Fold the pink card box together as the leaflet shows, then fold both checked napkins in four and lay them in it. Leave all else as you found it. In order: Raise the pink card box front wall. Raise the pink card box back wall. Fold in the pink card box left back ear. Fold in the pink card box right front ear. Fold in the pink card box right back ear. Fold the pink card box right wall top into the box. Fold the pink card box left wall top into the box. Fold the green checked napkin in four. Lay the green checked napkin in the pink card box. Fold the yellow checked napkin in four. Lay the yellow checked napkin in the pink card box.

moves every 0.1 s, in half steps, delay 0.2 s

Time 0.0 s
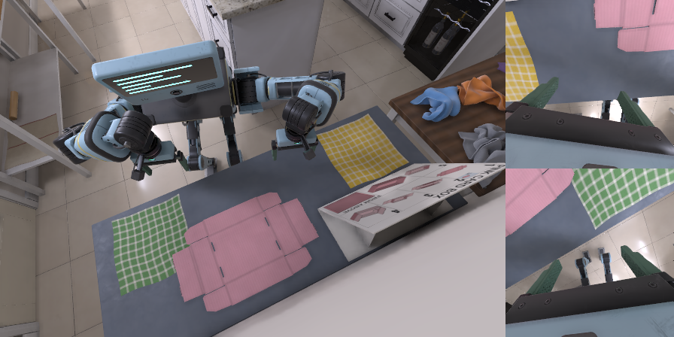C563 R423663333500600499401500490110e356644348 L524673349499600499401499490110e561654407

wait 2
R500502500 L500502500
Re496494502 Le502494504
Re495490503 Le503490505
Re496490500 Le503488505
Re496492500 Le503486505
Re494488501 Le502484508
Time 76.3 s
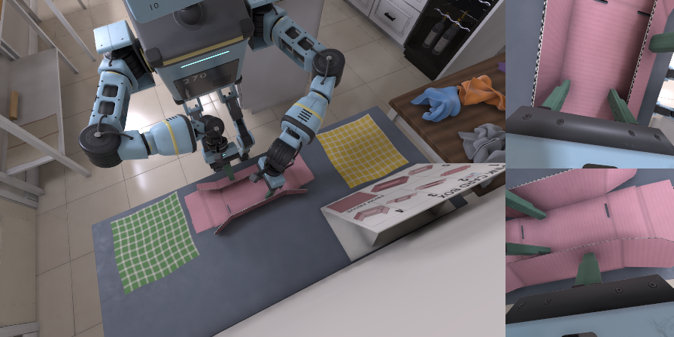C563 R470697339523584450409500459000e392628334 L498702331471595487459500591070e553633402

hold
hold
hold
R499514494
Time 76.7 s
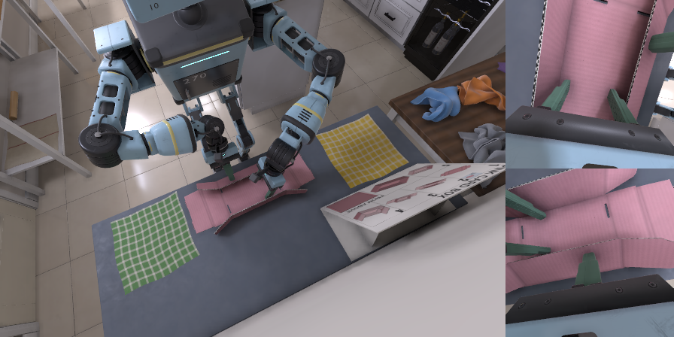C563 R470697339523584450409500459000e392628334 L498702331471595487459500591070e553633402

hold
R497506499
R494496505
R492486515e500484500
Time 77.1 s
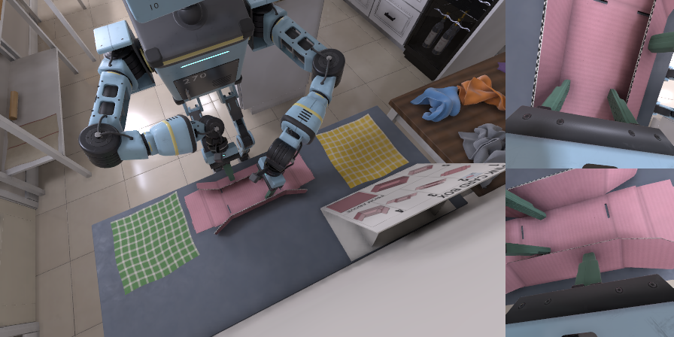C563 R470697339523583450409500459000e392628334 L498702331471595487459500591070e553633402

R488482521e503482501
R486484529
R485488532
R484494535
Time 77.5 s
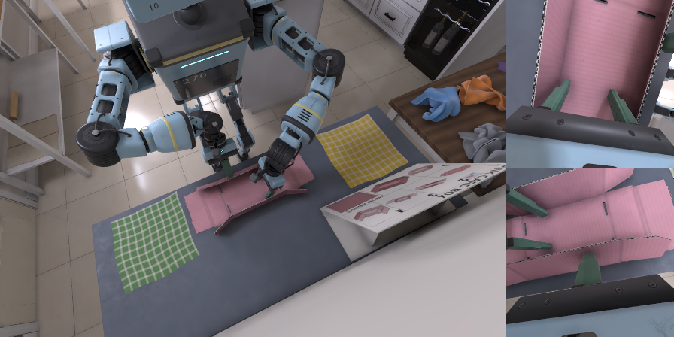C563 R469694342522584450409500459000e392626334 L498702331471595487459500591070e553633402

R486500534501498502508
R487502529503486505500
R487502524504474509505e489484501
R487502520504468513500
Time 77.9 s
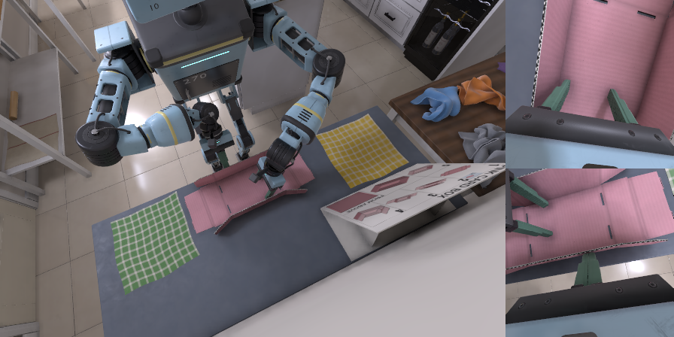C563 R465692350522584451409500459005e392626334 L498702331472595487459500591070e553633402

R488500517504466513506
R488502517506466513500
R486502516506468513505
R486502512506468513500
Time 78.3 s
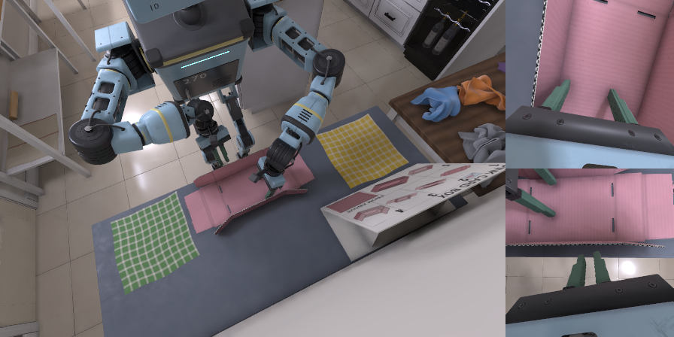C563 R462692355525587458421494439016e389622334 L498702331471595487459500591070e553633402

R485502510506466513506e479480504
R485502510506466513500
R484502508506468513505
R481506507504468513500
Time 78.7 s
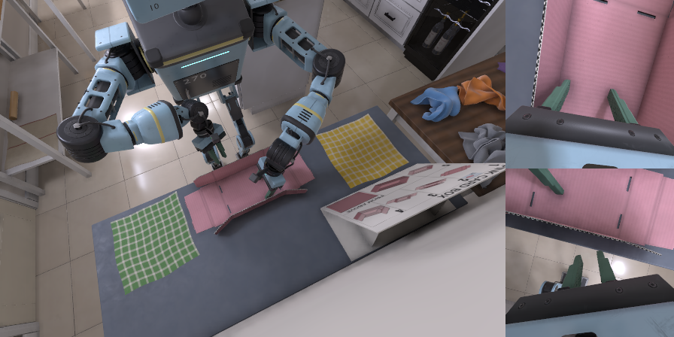C563 R459692358526591468439490421027e384619335 L498702331472595487459500591070e553633402

R482504504504466513506
R481504503507468514500
R480504501506468513505
R479506499506466513500
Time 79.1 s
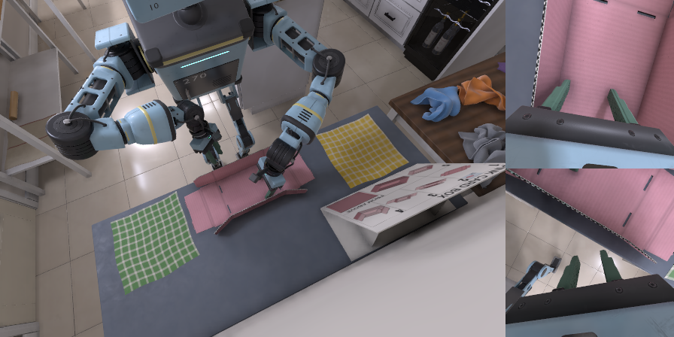C563 R455693360523595478463488408038e379616335 L498702331471595487459500591070e553633402

R479506497504466513506e485486505
R478506495504468513500e488484504 Le496508497
R477506494506468513505
R476508492506468513500
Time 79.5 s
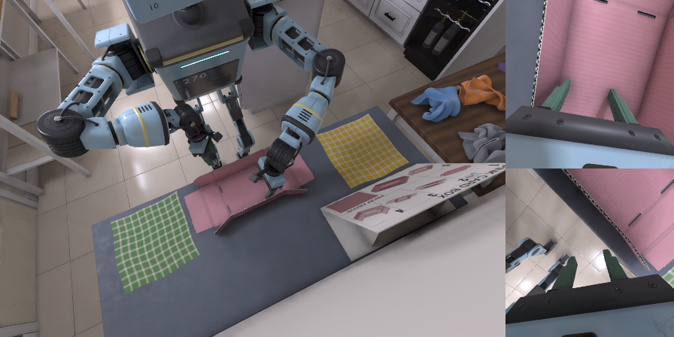C563 R450694360518598487488489401049e375614336 L498702331472595487459500591070e553632402

R476508492504468513506
R475508490504466513500
R473508487504466513505
R472508485506468513500
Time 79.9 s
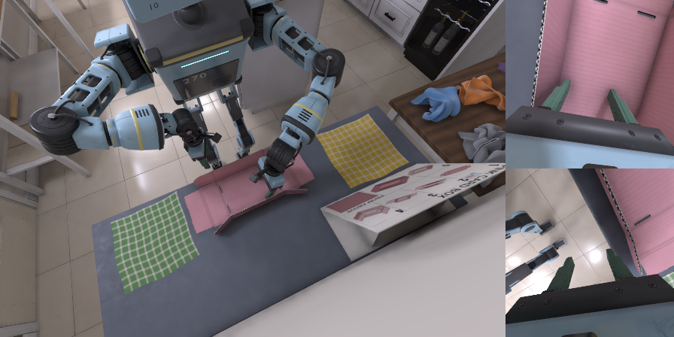C563 R445695359510599494513493401060e372612337 L498702331472595487459500591070e553632402

R475508486506470513500
R484506490502480508500
hold
hold
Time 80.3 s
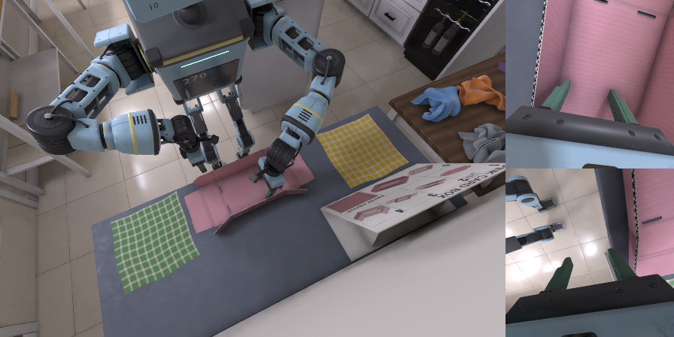C563 R439697357501600500538500407065e370613337 L498702331472595487459500591070e553632402

R502500499
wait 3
R503502496
Re507494501
hold
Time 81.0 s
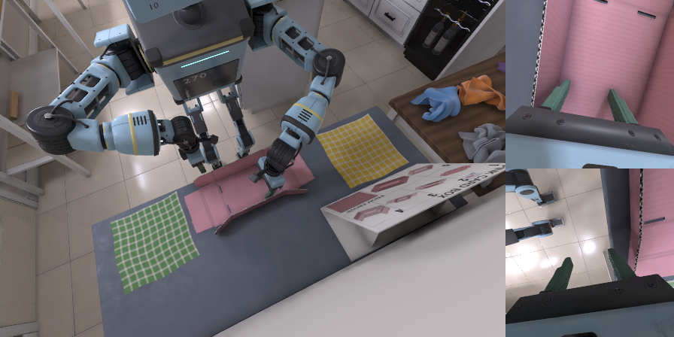C563 R438697356500600500541500409065e370613337 L498702331471595487459500591070e553632402

hold
hold
R495502476
R493502454
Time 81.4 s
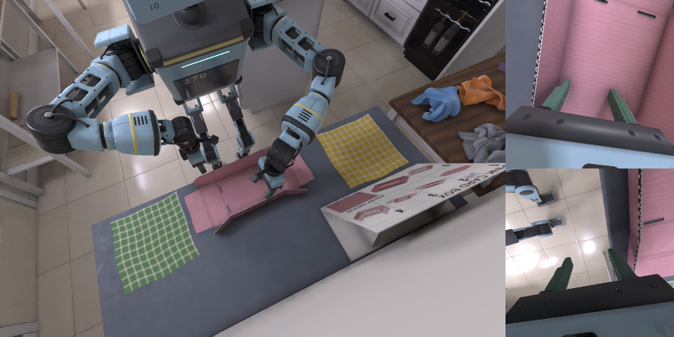C563 R439697356500600500541500409065e370612337 L498702331471595487459500591070e553633402

R498502447
R506500450
R516500456
R523502462
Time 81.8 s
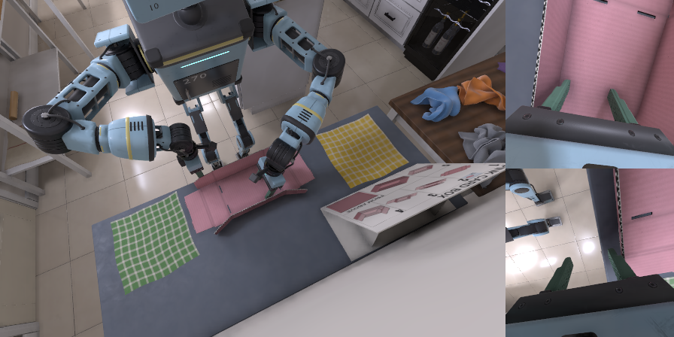C563 R438697348500600500541500409065e368613338 L498702331472595487459500591070e553633402

R530502465e529500495
R536500469e533498495
R547502477e544500494
R555502488
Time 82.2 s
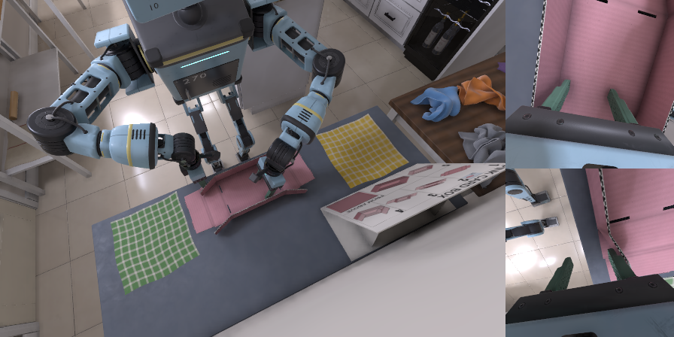C563 R442697340500600500540500408065e371613337 L498702331472595487458500591070e553632402

R562502498
R557504507 L490522503
R557504516
R550504524
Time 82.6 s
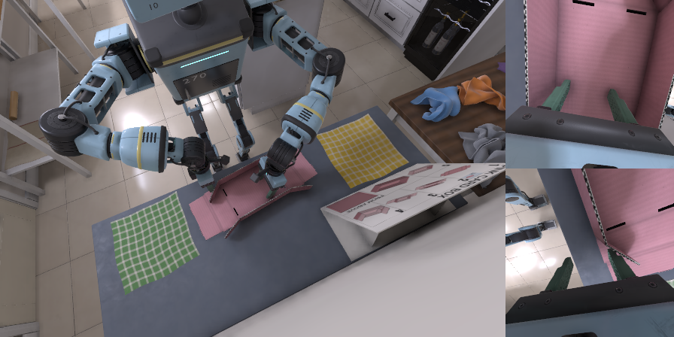C563 R450697337499600499538500408065e379613336 L499702331473595487459501591070e553632402

R536502527
R529502528502496499492e530496501
R536502518e539496503
R542502508500498500492
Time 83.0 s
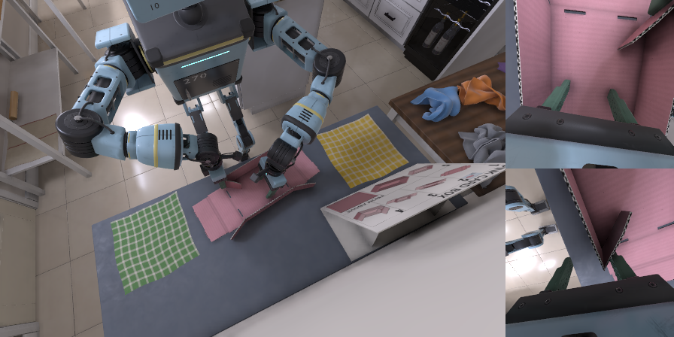C563 R459697340500600500539500408066e388614335 L499702331473595487459500591070e553632402

R528500502
R509500500502500499492
R500502500
R499502498500500500492
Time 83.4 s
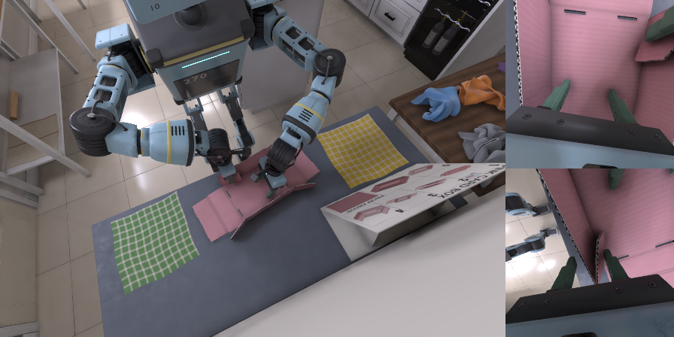C563 R467697344500600500541500409051e395614336 L499702331472595487459500591070e553632402

R499502498
R499502498500500500495
hold
hold
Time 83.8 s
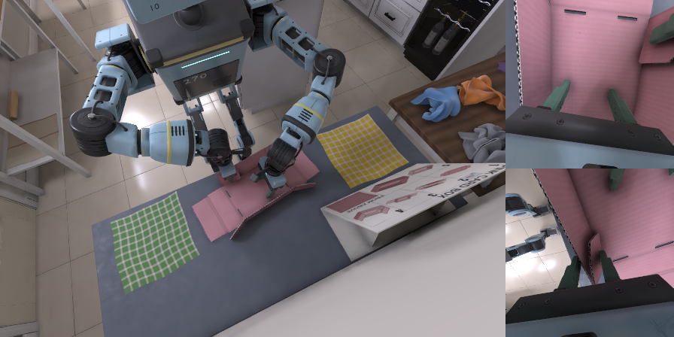C563 R467697344500600500541500409035e395614336 L499702331472595487459500591070e553632402

hold
R497502499
hold
hold
hold
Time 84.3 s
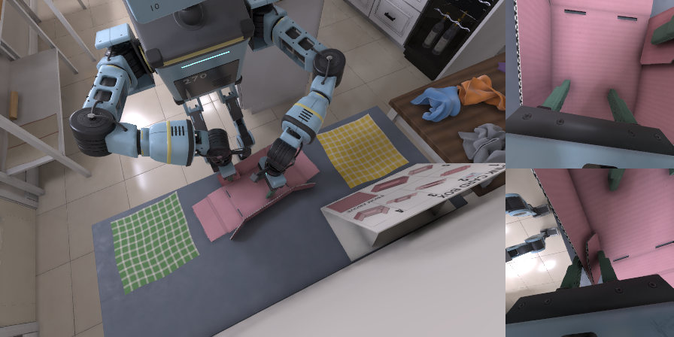C563 R467697344500600500541500409030e395614336 L499702331472595487459500591070e553632402

R503496487500492500525
R505490478500484500540
R499484471500484500535
R494478470500488500500
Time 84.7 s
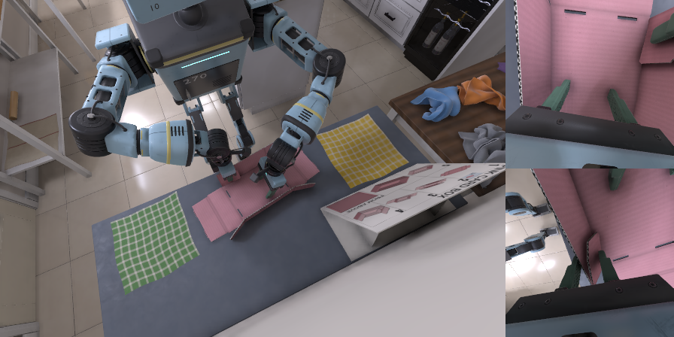C563 R467697343500600500543500410040e395614336 L499702331472595487459500591070e553632402

R489470470500490500500
R486462471502492499495
R485454474
R488450472500500500492e487474504 L496514500500498500496
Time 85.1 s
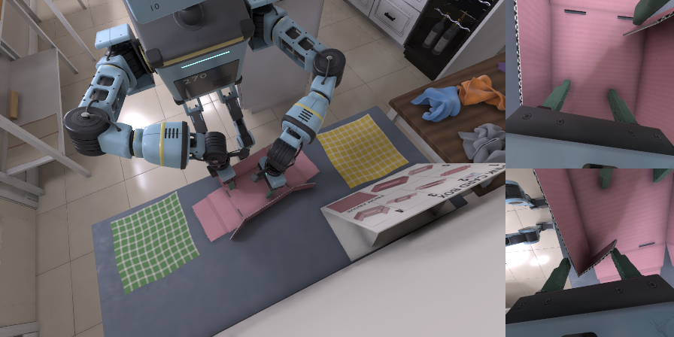C563 R466692337500600500552500414075e392613336 L499702331472595487459500591070e553632402

R496468466501502502492e497482504 L500492500503494496500
R505488455501504502492e507498501 L507466501505488493494
R510500453500504500492e511508499 L513442498504486491500
R510498453498504501492e513506500 L515434499504486489496
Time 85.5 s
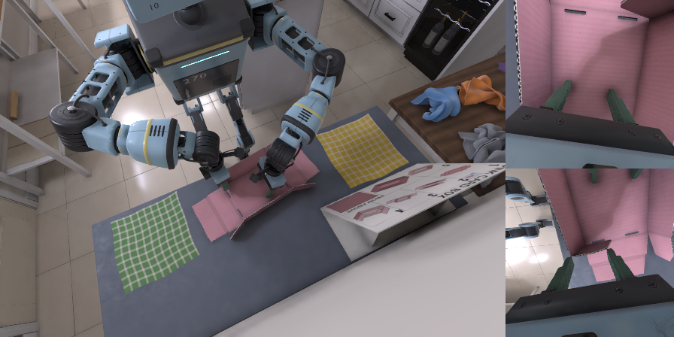C563 R463682331500600500553500415062e388609336 L499702332474596488458500591066e552631402

R508498454498504501492e513506500 L515434499505486488500
R507500452500504500492e513508500 L516442496506488490497
R509500451500504500492 L524462481505492493500
R510500453498504501492 L535482467503498496497
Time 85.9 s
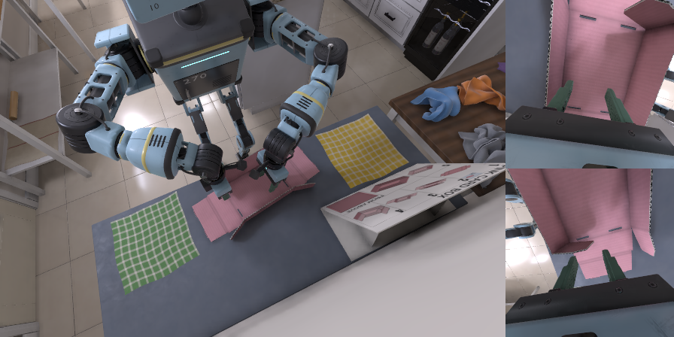C563 R465681320500600500550500413046e392610336 L502688332483598489448500586060e552622402

R510498453497506499492 L539494461501500497500
R509498455 L537504462503500496496
R504500471500502500500 L530508463
R502500490 L526516467501500497500
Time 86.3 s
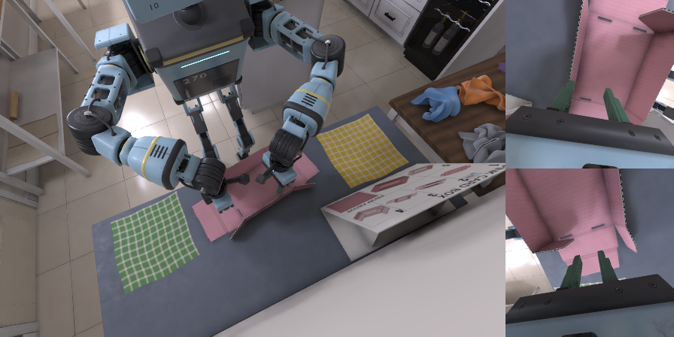C563 R467681310500600500547500412030e396613336 L509683325487599491445500584054e549620400

L514532479
L504546494e493520495
L498554501e496520497
L501548502
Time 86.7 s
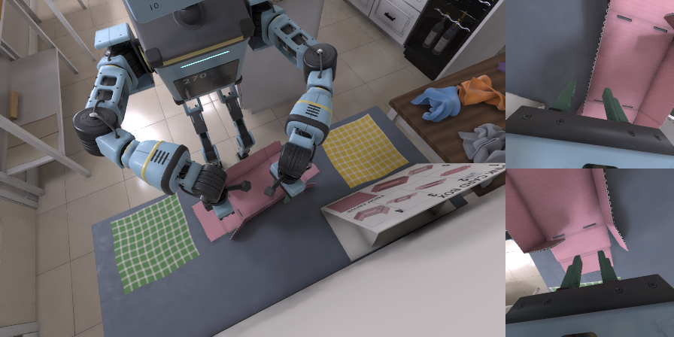C563 R468681306500600500546500411030e398614336 L514687319488599493446500584050e544624396

L500530500
hold
hold
hold
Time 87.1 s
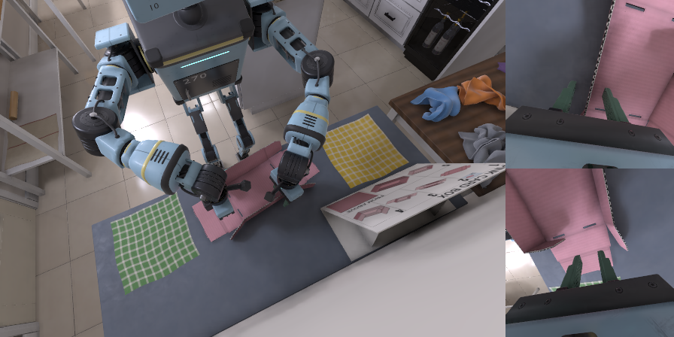C563 R468681306500600500546500411030e398614336 L514696319488599493446500584050e543628395

hold
hold
hold
R501500502
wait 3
L501502502506500504475
L499502503513500507460
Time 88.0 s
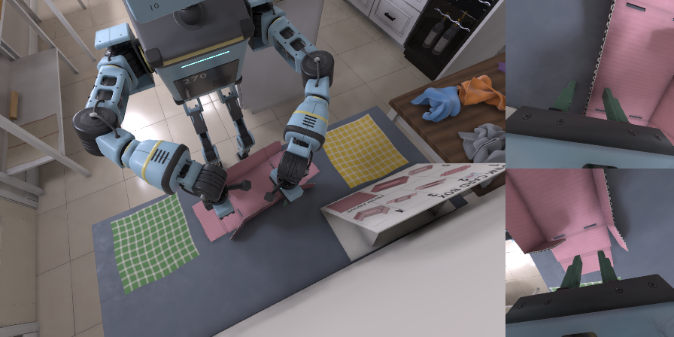C563 R468681306500600500546500411030e398614336 L514696319488599492445500584050e543628395

L497502504510500506460
L496500502504500503472
L500500500
hold
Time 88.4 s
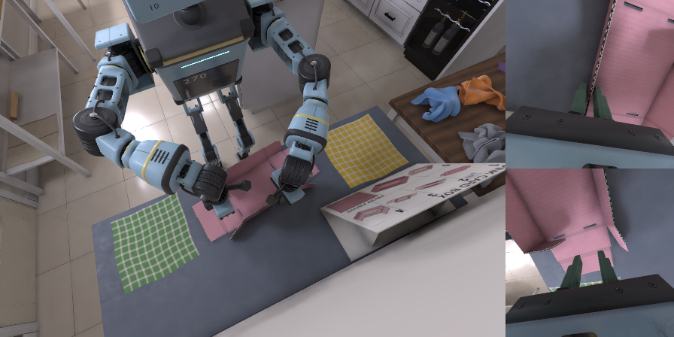C563 R468681306500600500546500411030e398614336 L513697319485599498446493584007e541630394

hold
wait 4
R502502490500502500494 L492500502500504500500
R501504479500504500500 L486500503500508500500
R502506477500504500494 L484500504500510500500
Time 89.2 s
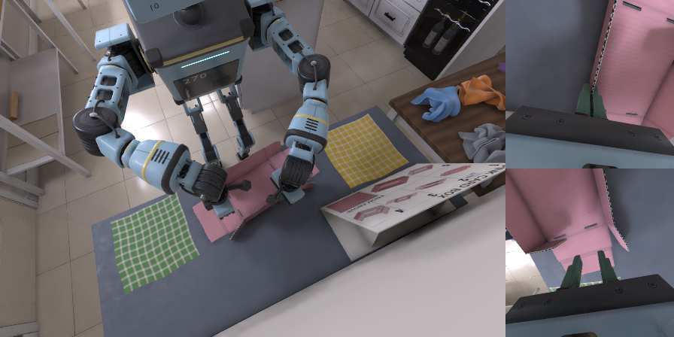C563 R468681306500600500546500411029e398614336 L513697319484599498446493584002e540630394

R502506477500504500500 L484500504500508500500
R505504478500504500494 L482500504500508500500
R505504478500504500500 L482500504500510500500
R502504477500504500496 L483500506500510500500
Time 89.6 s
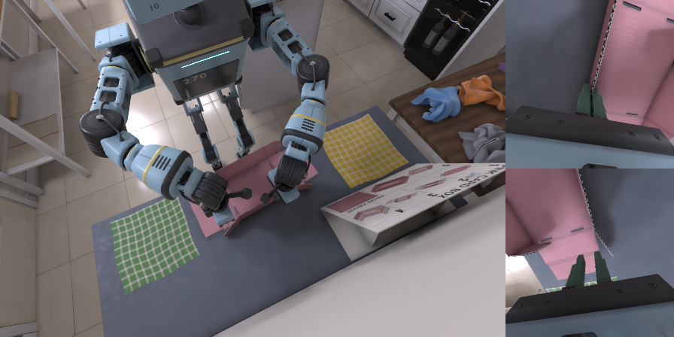C563 R468682301500600500543500410012e401616336 L510697320485599499451493587002e540630394

R502506477500504500500e518502505 L484500504500508500500
R503506479497504499497 L484500504500508500500
R503504479497504499500 L484500504500508500500
R502502486500502500500 L490504503
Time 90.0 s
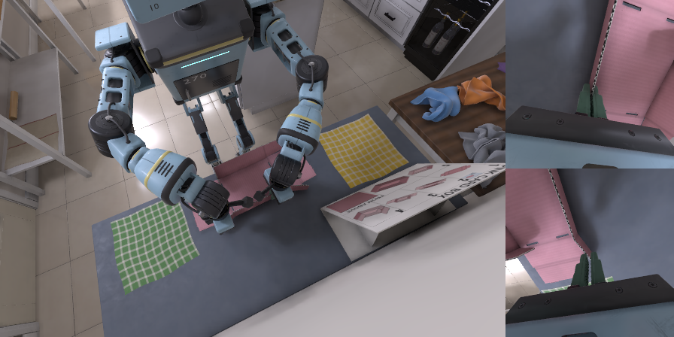C563 R469683296500600501540501408000e405618337 L506697321485599500457493590002e539630393

R502504495 L498508501
R500518500
R500538500
R499546498 L500508500
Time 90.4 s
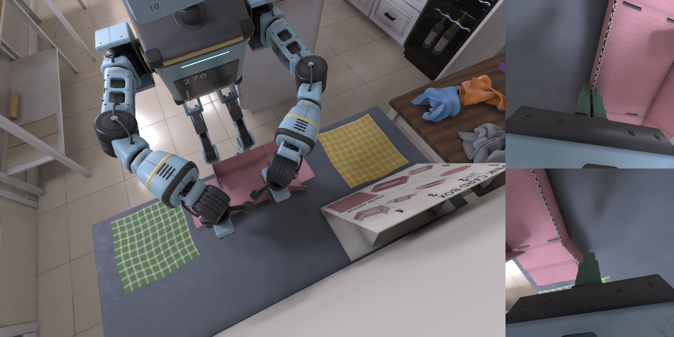C563 R469684293500600500539500408000e407619337 L504697321485599501460493591002e538630393

R500546500
R500546500
R502542499
R502526499
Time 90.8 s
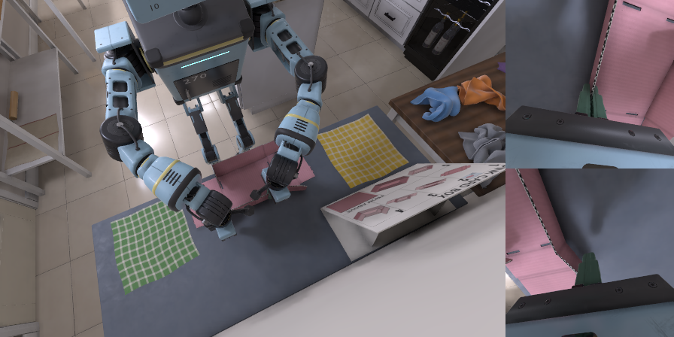C563 R469694294500600500539500408000e407624337 L504697321485599501460493591002e538630393

hold
hold
R500500500
R496500500
R485502505
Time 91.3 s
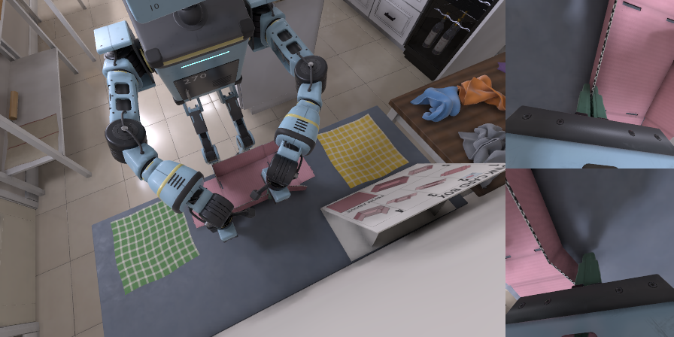C563 R469699293500600500539500408000e408628337 L504697321485599501460493591002e538630393

R472504512e462482492
R465504520
R465500524
R471500528
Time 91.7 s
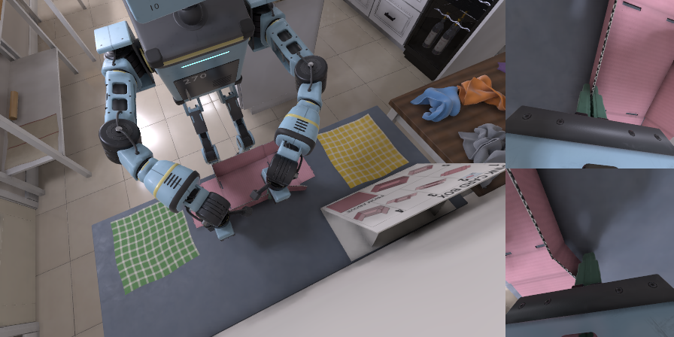C563 R466699295500600500539500408000e404626336 L504697321485599501460493591002e538630393

R478500529
R485502532
R489502537
R495500540
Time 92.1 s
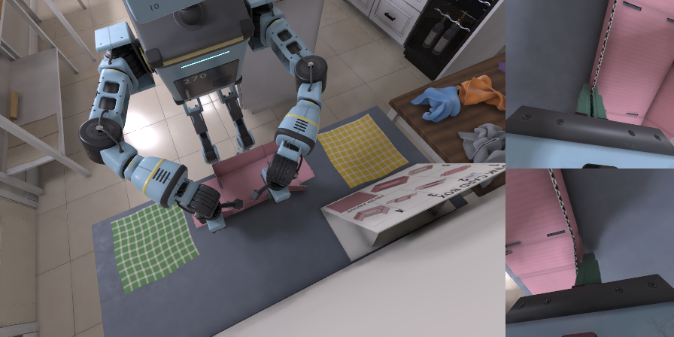C563 R460699301500600500539500408000e394622335 L504697321485599501460493591002e538630393

R501500542
R503500528
hold
hold
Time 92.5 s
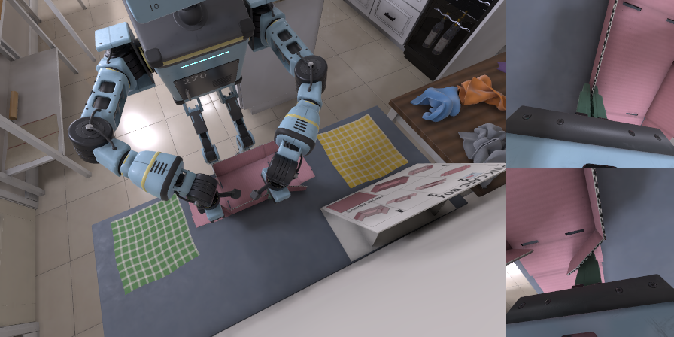C563 R459699308500600499539500408000e390621335 L504697321485599501460493592002e538630393

hold
R512500519e512490501
R525500537
R532500538
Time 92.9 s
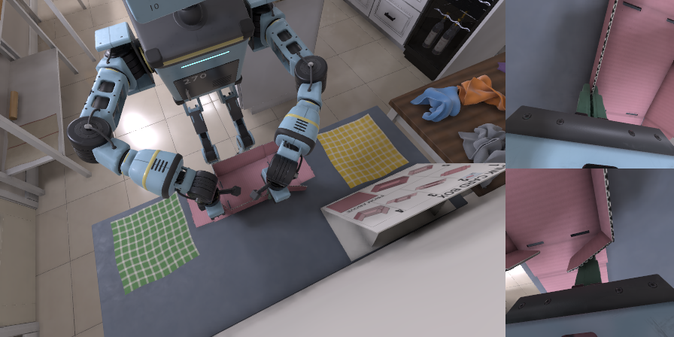C563 R459699311500600500539500408000e389621335 L504697321485599501460493592002e538630393

R535502530
R537502524
R538500517
R539500507
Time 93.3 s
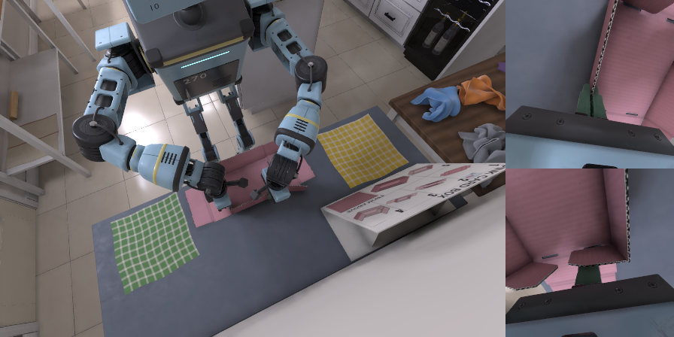C563 R465699318500600500539500408000e394619335 L504697321485599501460493592002e538630393

R540500500
R538500495e539504507
R533500490e533502508
R525500488
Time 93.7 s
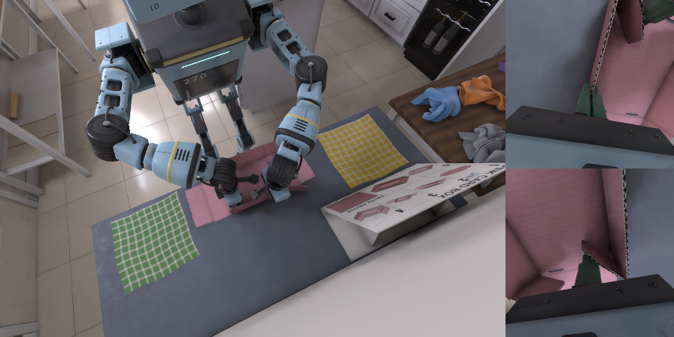C563 R473699320500600500539500408000e402621336 L504697321485599501460493592002e538630393

R517502489
R510502493
hold
hold
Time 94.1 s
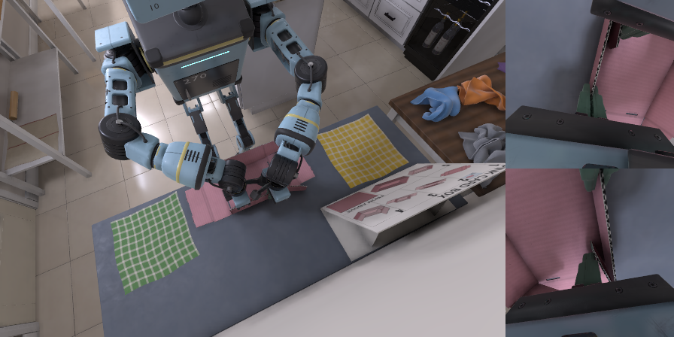C563 R479699318500600500539500408000e408622337 L504697321485599501460493592002e538630393

hold
R485496505
R469492513
R459484512 L500508500500500500500
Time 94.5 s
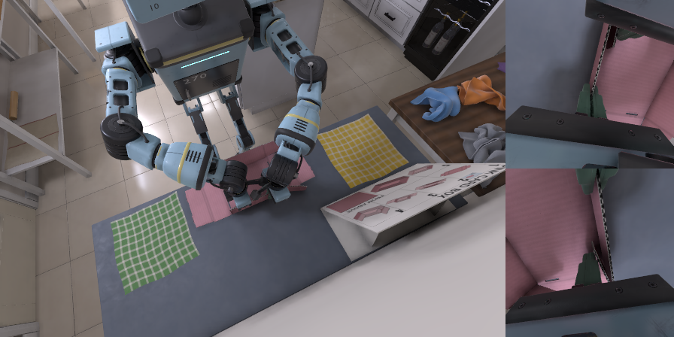C563 R480699318500600500539500408000e408622338 L504697321485599501460493592002e538630393

R457478503
R458470496
R464462491e463472498
R478452491e476468501
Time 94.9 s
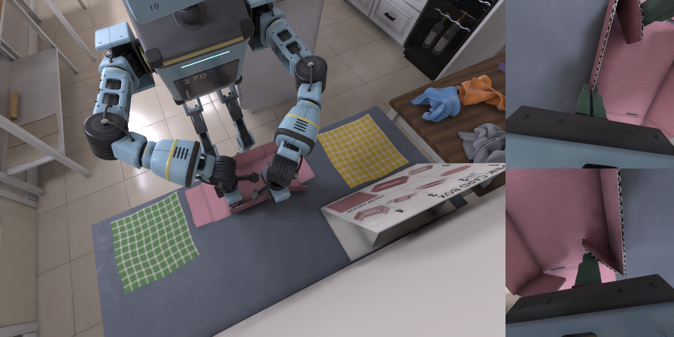C563 R471696320500600500539500408000e399619336 L504697321485599501460493592002e538630393

R493446495502500499510e488470504
R517460494505500497500
R538482490507500496519
R545496487508500494500
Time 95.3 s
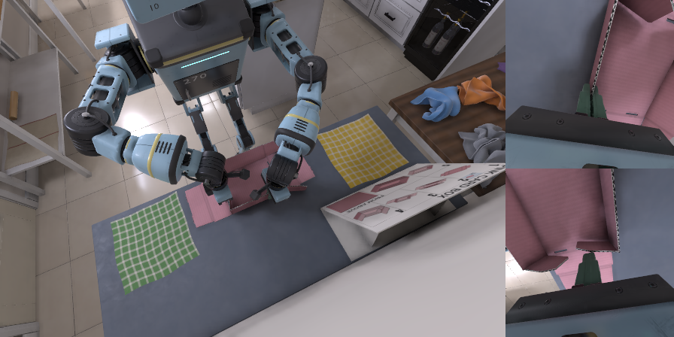C563 R466686319501600500539500408001e393612336 L504697321485599501460493592002e538630393

R544498485508500494510
R540500482508500494500
R538502483507500492510
R534508479505500493500
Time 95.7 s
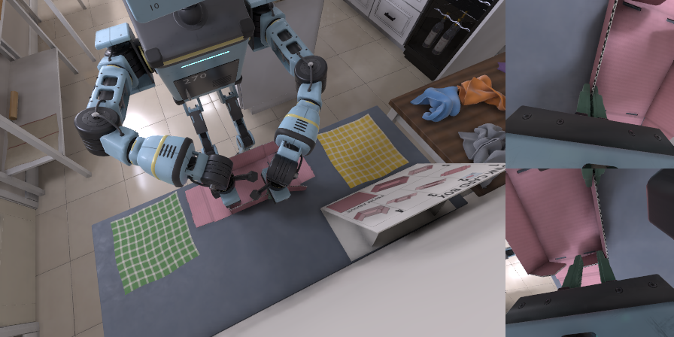C563 R475683316504600506539504408029e400615336 L504697321485599501460493592002e538630393

R531512478506500495500
R521530488
R511548499e511522504
R506554504499500498500e507522501
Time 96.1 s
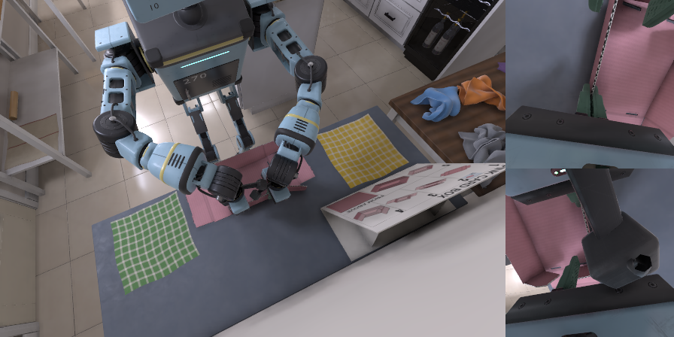C563 R482684313509599511539507408039e408620338 L504697321485599501460493592002e538630393

R504550503
R503532501
hold
hold
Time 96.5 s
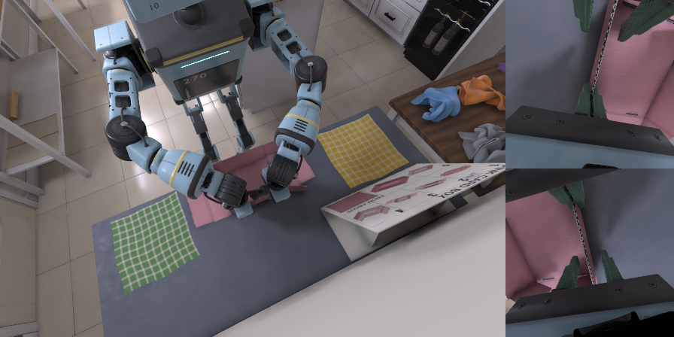C563 R484695312510599512540507408039e410625338 L504697321485599501460493592002e538630393

R500500500500500500480
hold
hold
hold
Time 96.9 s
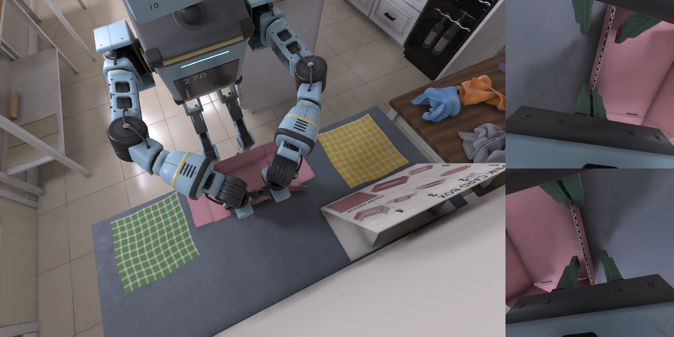C563 R484696312510599512540507408038e411626338 L504697321485599501460493592002e538630393

R500500500500500500480
hold
hold
L501508502
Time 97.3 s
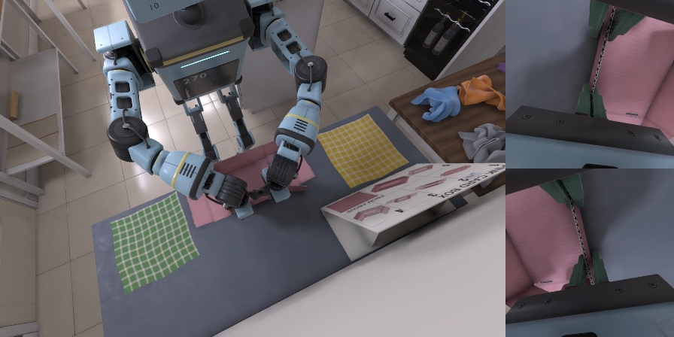C563 R484696313510599512540507408005e411626338 L504697321485599501460493592002e538630393

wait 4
L501506502500500500514
L501506502500500500528
L500502500
L502492499
